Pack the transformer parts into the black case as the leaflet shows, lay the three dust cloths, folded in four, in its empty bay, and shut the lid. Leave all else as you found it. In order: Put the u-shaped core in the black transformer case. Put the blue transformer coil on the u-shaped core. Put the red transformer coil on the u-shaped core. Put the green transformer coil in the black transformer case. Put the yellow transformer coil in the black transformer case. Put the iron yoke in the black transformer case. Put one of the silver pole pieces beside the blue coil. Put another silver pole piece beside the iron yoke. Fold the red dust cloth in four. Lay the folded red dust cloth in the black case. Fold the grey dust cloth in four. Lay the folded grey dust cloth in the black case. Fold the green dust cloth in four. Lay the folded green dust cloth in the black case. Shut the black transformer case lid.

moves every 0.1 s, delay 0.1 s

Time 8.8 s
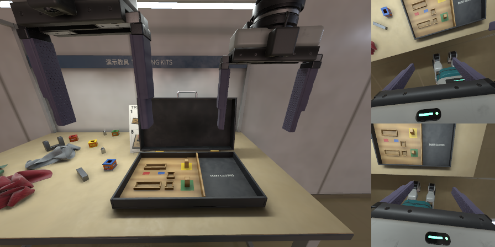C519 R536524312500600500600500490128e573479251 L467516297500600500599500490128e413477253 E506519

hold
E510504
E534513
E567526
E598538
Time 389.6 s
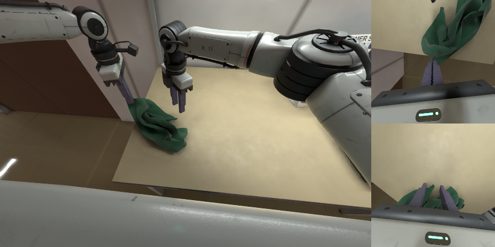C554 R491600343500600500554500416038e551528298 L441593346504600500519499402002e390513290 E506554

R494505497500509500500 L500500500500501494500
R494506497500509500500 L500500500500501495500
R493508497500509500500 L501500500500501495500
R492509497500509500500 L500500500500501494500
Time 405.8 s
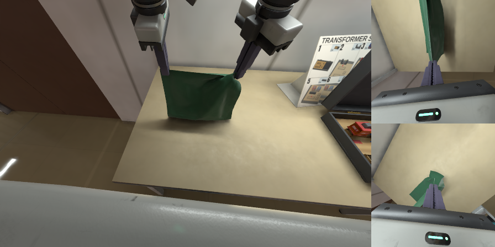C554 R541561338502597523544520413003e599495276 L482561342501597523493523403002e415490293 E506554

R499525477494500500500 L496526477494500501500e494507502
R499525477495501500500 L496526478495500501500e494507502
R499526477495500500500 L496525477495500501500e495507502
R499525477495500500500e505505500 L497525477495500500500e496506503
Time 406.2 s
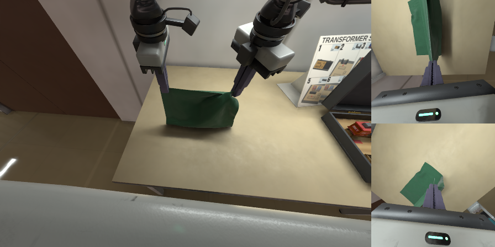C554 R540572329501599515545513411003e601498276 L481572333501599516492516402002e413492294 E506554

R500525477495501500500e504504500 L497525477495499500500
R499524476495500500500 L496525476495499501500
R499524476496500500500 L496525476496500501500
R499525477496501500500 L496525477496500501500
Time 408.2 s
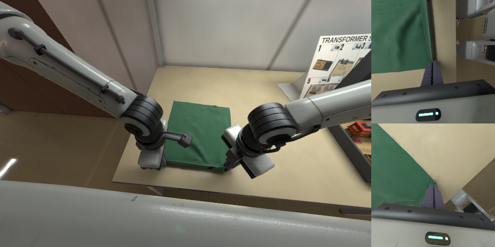C554 R537613283500600501544501410003e605511280 L478613288500600501492501400002e418504302 E506554

hold
R501501498499500499500 L498500498
hold
R501500499
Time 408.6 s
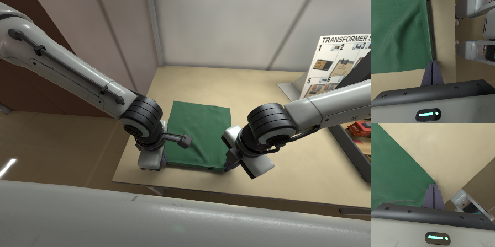C554 R537613283500600500544500410003e604511280 L478613287500600501492501400002e418504302 E506554

hold
R501500499500500500540 L498501498499499500540
R501500498499500500540 L498501498499499500540
R500501498499500500540 L498501498499500500540
R499501499500500500535 L499500498500500500540
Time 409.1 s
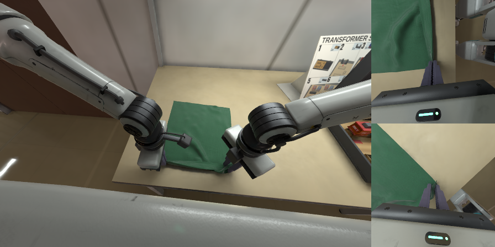C554 R538613283500600500544500410037e605511280 L478613287500600500493500400002e417504302 E506554

L499500499500500500540
L500500500500500500533
hold
hold
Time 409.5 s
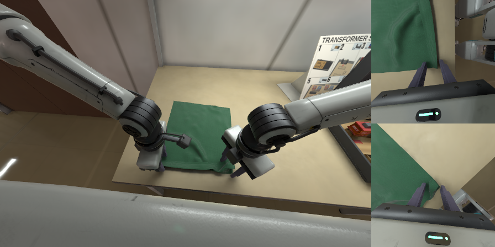C554 R537613283500600500544500410050e604511280 L478613287500600501493501400042e417504302 E506554

hold
hold
hold
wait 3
R501488501500503500500 L500491500
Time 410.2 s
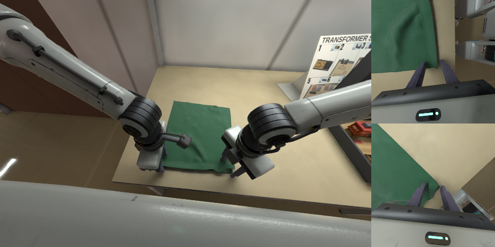C554 R537613283500600500544500410050e604511280 L478613287500600501493501400050e417504302 E506554

R502477501500505500500 L500481501
R502476503500506500500 L500477503
R502480506500508500500 L500479505e494486491
R502484510500509500500 L501482510e495489493
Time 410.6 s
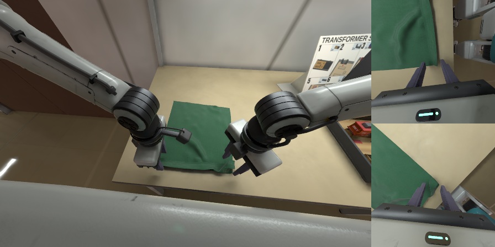C554 R538604284500600500537500407050e607507276 L478605288500600501493501400050e414499298 E506554

R502488512500509500500 L501485513
R501493508 L500492509
R500498503 L500498503
hold
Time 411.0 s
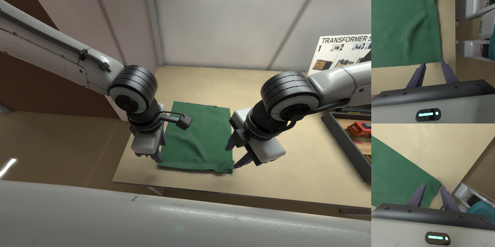C554 R539600288500600500528500404050e608506274 L478600292500600500493500400050e412498297 E506554

hold
R502498508500502500494 L501497510500500501494
R503495518500504500500 L502495520
R505493527499506500500 L504494529499501500500
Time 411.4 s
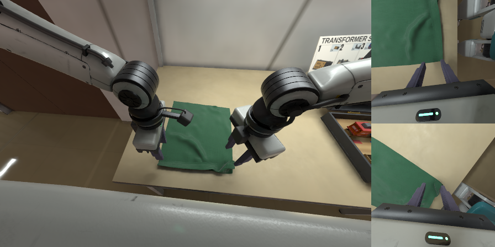C554 R539599292499600500525500403049e608506274 L478599296499600500493500400050e412499297 E506554

R505493532500507499500 L504493536500502499500
R506494535500508499500e495498504 L504493540500502500500e503504503
R506495536500508500500e494499504 L504495540e507504505
R507497537501508500500e494501505 L505497540501502500500e508506506
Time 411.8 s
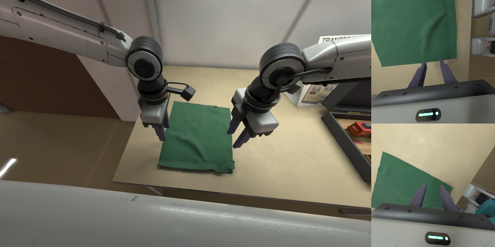C554 R542596307500600499513499401044e606506276 L480596313499600499490499400044e413501299 E506554

R507499536501508500500 L505498540e510508507
R506499536500507500500 L505499541500502500500e511507507
R506500536500507500500 L504501540
R507503537501508500500 L504503540501501500500
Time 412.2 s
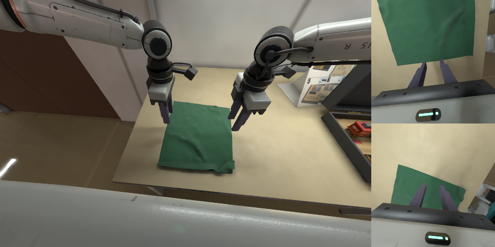C554 R545596323500600499502499400044e602508280 L482596331499600499487499401044e418505302 E506554

R507505536501508500500 L504505540501502500500
R507508535501507500500 L505507540501502500500
R506510534501507500500 L504510539501502500500e520514508
R506510532501506500500 L504511535e520514507
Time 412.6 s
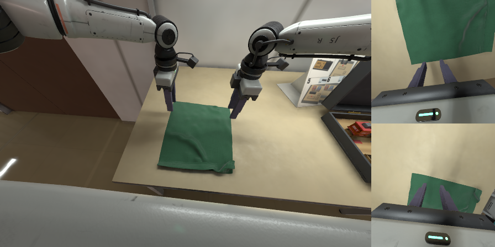C554 R548599338500600499490499400044e597512285 L484599349499600499484499401044e426512307 E506554

R505509528501505499500 L503510531501501500500e519514506
R504509522501505499500 L502508525501501500500
R503507516501504500500 L502507519
R502503508 L502504510
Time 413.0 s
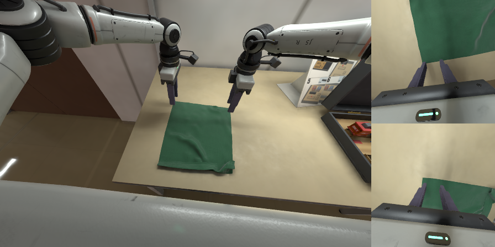C554 R550603348500600499483499401044e592517289 L485603360499600499483499401044e434518309 E506554

R500501502 L500501503
hold
hold
hold
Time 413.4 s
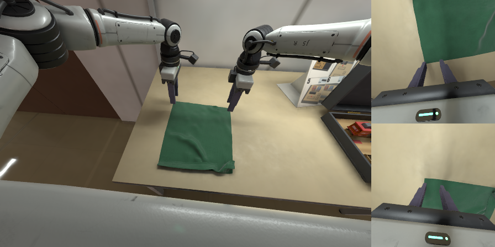C554 R550603349500600500483500401044e592517290 L485603361499600500483499401044e434519309 E506554

R501511501500499500500 L500512501
R501523502500498500500 L500524502
R501529502500498500500 L501529502500499500500
R501526501500498500500 L501525502
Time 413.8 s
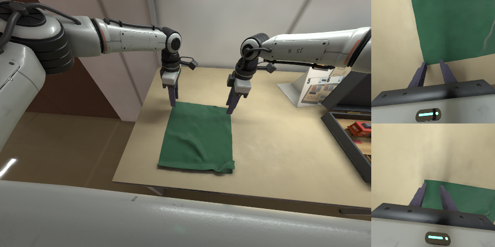C554 R550612350500600500485500401044e591521291 L485612361499600500484499401044e435524310 E506554

R501515500 L500515501
R500505501
hold
L500500500
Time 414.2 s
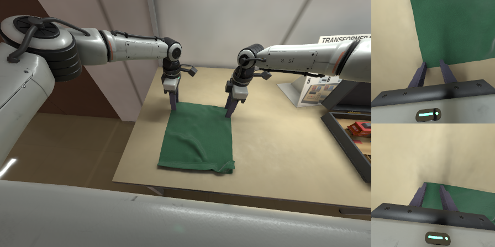C554 R550616350500600500486500401044e590524291 L485616362499600500484500401044e436526310 E506554

hold
R500501500 L500502500
R500502500 L500504500
R500503500 L500505500
R500504500
L500506500
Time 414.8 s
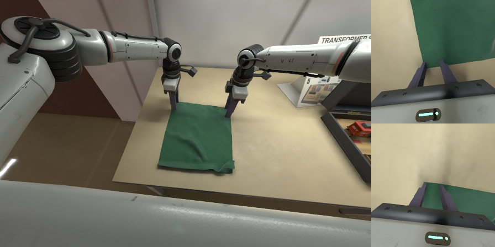C554 R550616350500600500486500401044e590524292 L485616362499600500484500401044e436527311 E506554

hold
hold
R500504500500500500493 L500505500500500500493
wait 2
L500505500500500500493
L500505500500500500493
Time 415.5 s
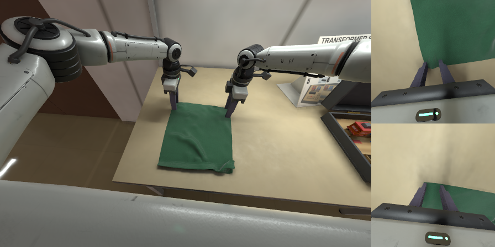C554 R550616350500600500486500401039e591524292 L486616362499600500484500401034e436527311 E506554

R500505500500500500493 L500505500500500500493
L500505500500500500493
R500504500500500500493 L500505500499500500493
L500505500499500500493
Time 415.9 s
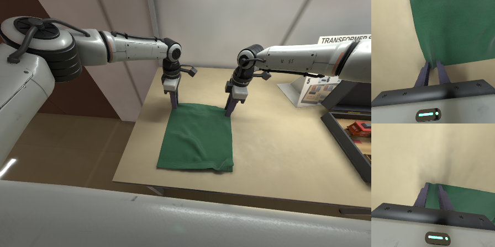C554 R550616350500600500486500401024e591524292 L486616362500600500484500401020e436527311 E506554

R501504500499500500493 L500505500500500500493
L499505499500500500493
R501504500500500500493 L499505499500500500495
L499505500500500501497
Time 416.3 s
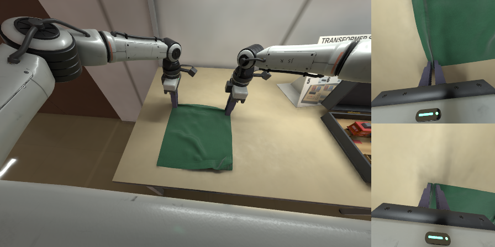C554 R550616350500600500486500401010e591524292 L486616362500600500484500401007e435527311 E506554

R500505500500500500497 L499505500499500501497
hold
R500504499499500500497 L500506500500500500497
hold
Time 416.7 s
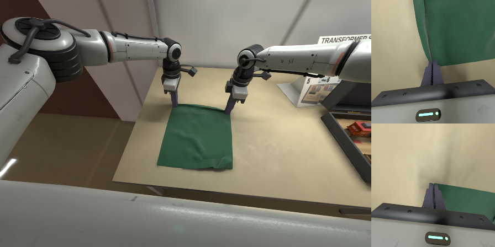C554 R550616350500600500486500401003e590524292 L486616362500600500484500401002e436527311 E506554

R500505499
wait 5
L499505500
hold
hold
L499506500
hold
hold
R500498500500499500500 L499498499
R500489500 L499490499
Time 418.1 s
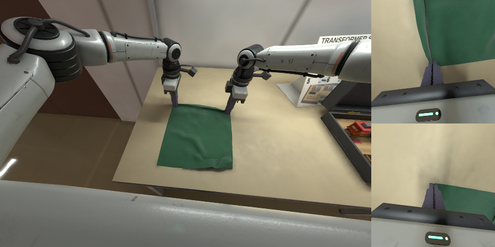C554 R550615350500600500486500401003e591524291 L485615361500600500484500401002e435526310 E506554

R500477500501500500500 L500478500501499500500
R500470500502500499500 L499470499
R500468500502500499500 L499468498501499500500
R499468501 L499469498501499500500e495480496
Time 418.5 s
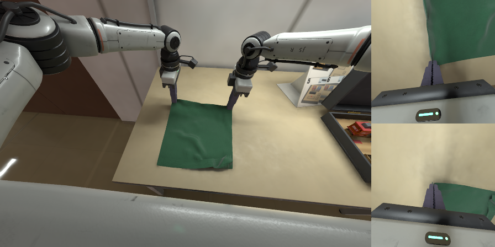C554 R550603350501600503487503401003e593517289 L485604361500600502486502401002e432520309 E506554

R499468500501500500500 L500469498502499500500e495479495
R500469499502499500500 L500469497502499500500e494481495
R500469499502499500500 L500469496502499500500e495482495
R500469499502499500500 L500469496e495483494
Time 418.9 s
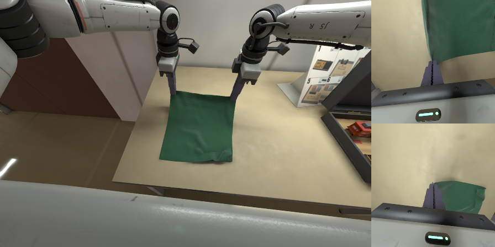C554 R550589350500600505487505401003e594511287 L485590360500600505487505401002e430511307 E506554

R500469499502499500500 L499469495502499500500e494484494
R500469498502499500500 L500469496e494483492
R500469498502499499500 L500470496502500500500
R500468499502499499500 L500469496502499500500
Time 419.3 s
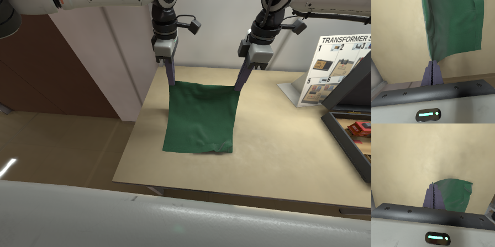C554 R550575349501600508489508401003e595504283 L485576358500600508488508401002e428504304 E506554

R500469499502500500500 L499469496502499500500
R500469499502500500500 L500469497502499499500
R500469500502499500500 L500469499502499499500e500485493
R500468502503499499500 L500469501502499500500e503484492
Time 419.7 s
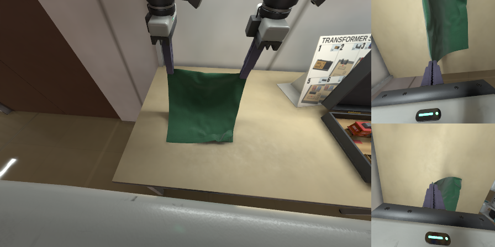C554 R550561349501599511490511401003e594499281 L485562357501599511490511401002e427498301 E506554

R500469504504499499500 L500469502503499500500
R500469505504499499500 L500469503504499500500
R500469507504499500500e493487495 L501469505505500500500
R501469509504499500500 L501469506505500500500
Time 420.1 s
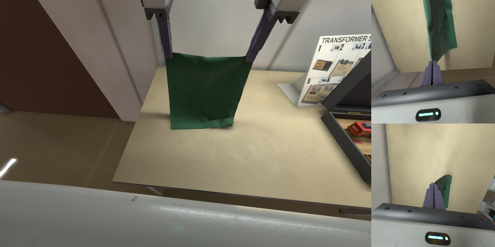C554 R550547351501599517491517402003e592493279 L485548358501599517491517402002e428492298 E506554

R501470510505499499500 L501469507504499500500
R501471512505499499500 L500470509504499499500
R501470513504500499500 L501470510505499499500e510489494
R501471513504500500500 L500470511505499500500e513489493
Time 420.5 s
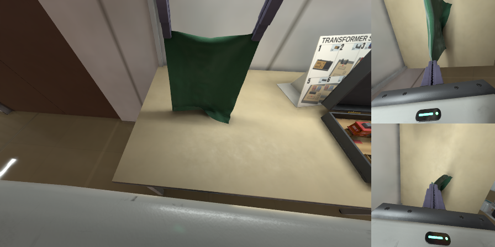C554 R551533356502597523492523403003e587489279 L485534362502597523492523403002e432488296 E506554

R501474512504499499500 L501473510504499500500e514492495
R501477512504499499500 L501476509503499500500
R500481510 L501481508503500500500
R500486508502500500500 L501486506503500499500
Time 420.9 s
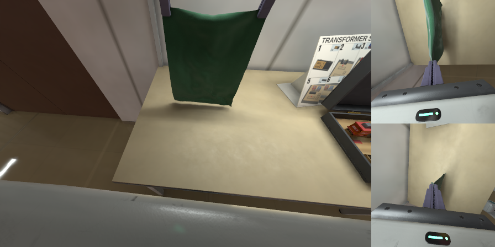C554 R551523361502596528494528404003e580487280 L486523366501596527493528404002e438485294 E506554

R500493505502500500500 L500492504
hold
hold
hold
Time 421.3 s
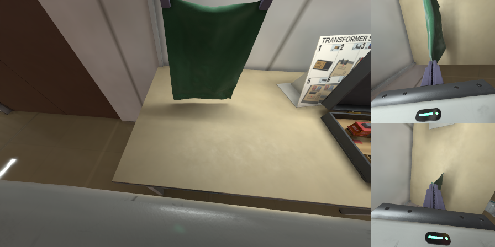C554 R551521362502596529494529405003e579486280 L486521367502596529493529405002e439485294 E506554

hold
hold
hold
hold
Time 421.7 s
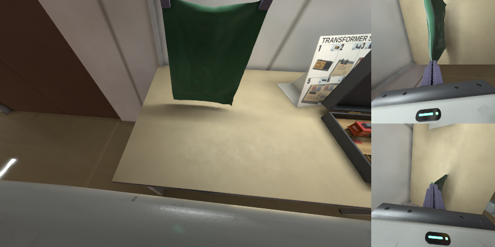C554 R551521362502596529494529405003e579486280 L486521367502596529493529405002e439485294 E506554

hold
hold
hold
hold
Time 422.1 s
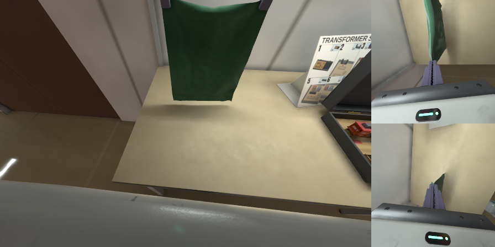C554 R551521362502596529494529405003e579486280 L486521367502596529493529405002e439485294 E506554

hold
hold
hold
hold
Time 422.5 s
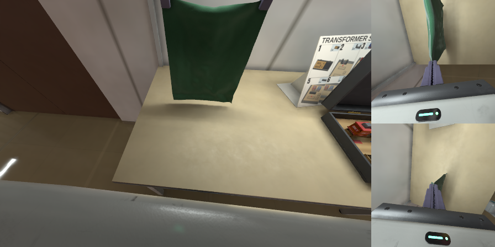C554 R551521362502596529494529405003e579486280 L486521367502596529493529405002e439485294 E506554

hold
hold
hold
hold
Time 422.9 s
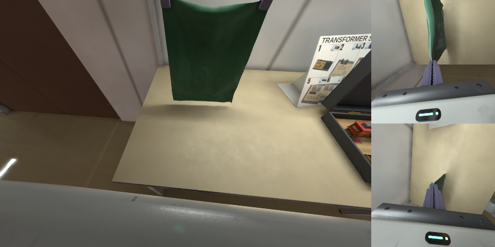C554 R551521362502596529494529405003e579486280 L486521367502596529493529405002e439485294 E506554

hold
R500501493499500500500 L499502493499500500500
R499503485497500500500 L499503485497500500500
R498505477496500500500 L498505477496500500500
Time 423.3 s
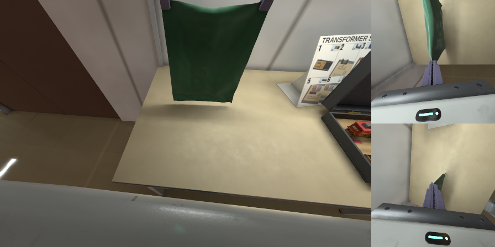C554 R551522359502596527494527404003e581486279 L485522363502596527493527404002e437485294 E506554

R498508472495500501500 L498508472495500500500
R498512471495500501500 L498511472495500500500e483496495
R498514473495500500500 L498513473496500501500e484496494
R499516475496500500500 L498516475496500500500e483499496
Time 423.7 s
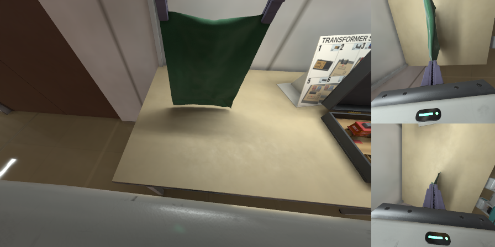C554 R550527347502598521493521402003e589486275 L484527351501598521493521403002e428483291 E506554

R498518477496500501500e516501491 L498518477496500500500
R498520478497500501500 L499520478497500500500
R499521479497500500500 L499521479497500500500
R499521480497499500500 L498521480497500500500
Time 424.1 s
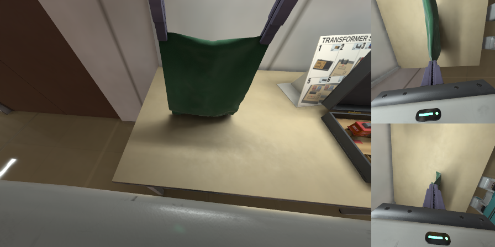C554 R549535337502599517493517402003e596487271 L484535341501599517493517402002e421484291 E506554

R498522480496500500500 L499522480497500500500
R498522480497500501500 L499522480497500500500
R499522480497500501500 L498522480497500500500
R499521479497500500500 L498521479497500500500e492502499
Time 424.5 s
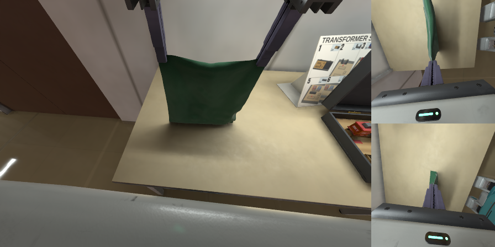C554 R549545328501599513493513401003e602490269 L483545332501599513493513401002e415486291 E506554

R498520479497500500500 L499520479497500500500
R499519478497500500500 L499519478497500500500
R499519478 L498520478497500500500
R498519478498500500500e509503493 L498519478
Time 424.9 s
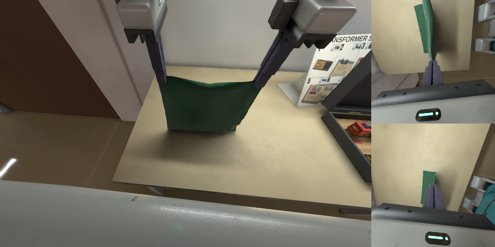C554 R548554318501600510493510401003e607492267 L482554323501600509493509401002e412488290 E506554

R499519478e508503494 L498519478498500500500
R498519478498500501500e508504495 L498519478
R498519478497500501500 L499519478498500500500
R499519477 L499519478498500500500
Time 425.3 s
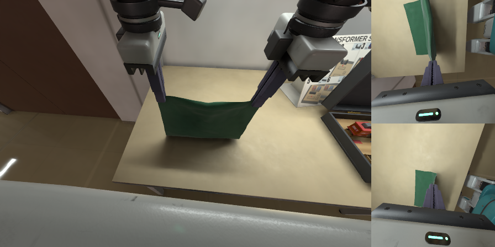C554 R547563308501600507493507400003e610494264 L482563313501600507493507401002e409489290 E506554

R499519477498500500500 L498519478498500501500e498501499
R498519477 L498518477498500500500e499500499
R498518478498500500500 L499518477498500500500e499502501
R498518478498499500500 L498519477497500500500e500503502
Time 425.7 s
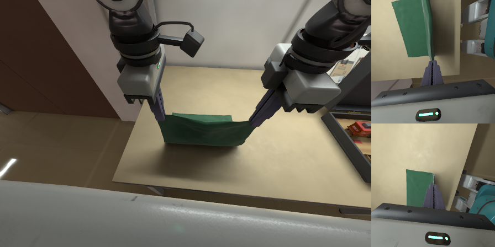C554 R546571298501600505493505400003e613496263 L481571303500600505493505400002e408490290 E506554

R499519477498500500500 L498519477
R499519477498500501500 L499518478498500500500
R498518478498500501500 L499518478498500500500
R498516479498500500500 L498517479498500500500
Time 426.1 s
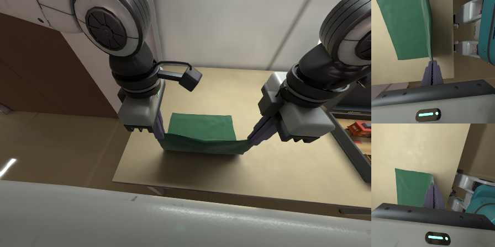C554 R546580288500600502493502400003e615499262 L480580293500600502493502400002e408491291 E506554

R499514481498500500500 L498514481
R499512485e500501500 L499511484499500500500
R499509489499500500500 L500509489498500500500
R499504494499500500500 L499505494
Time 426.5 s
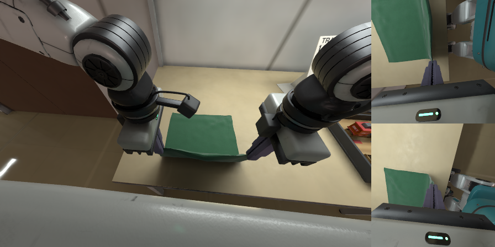C554 R545585281500600501493501400003e615500262 L480585286500600500493500400002e409492292 E506554

hold
hold
hold
hold
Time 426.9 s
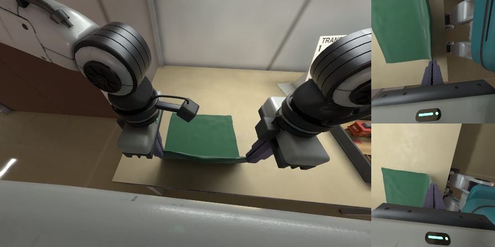C554 R545585281500600500493500400003e616500262 L480585285500600500493500400002e409492292 E506554

hold
hold
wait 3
R501500507 L501500507e502498499
R502500515 L502500515
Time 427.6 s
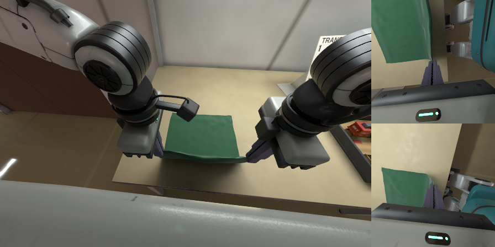C554 R545585282500600500493500400003e616500263 L480585287500600500493500400002e410492292 E506554

R503501523 L502501523
R503501528 L503501528
R502501530 L503501530
R503502530e494501508 L503502530
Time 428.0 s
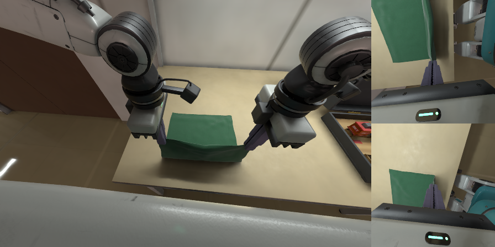C554 R546585294500600499493500400003e614502266 L481585298500600499493499400002e410495294 E506554

R503502529e493500508 L503502529501500500500
R502502529 L502503529
R503506529 L503505529e507505506
R503509529 L503509529e509506507
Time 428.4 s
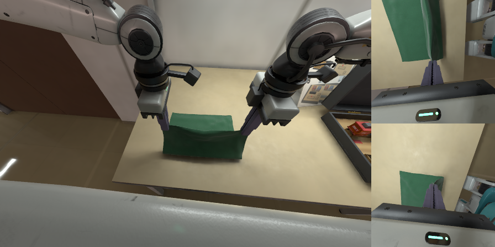C554 R548587307500600499493499400003e611503270 L482587311500600500493500400002e412498297 E506554

R503511527 L503511527
R502514526 L502514526
R502516525 L503516525
R502517524 L503517524
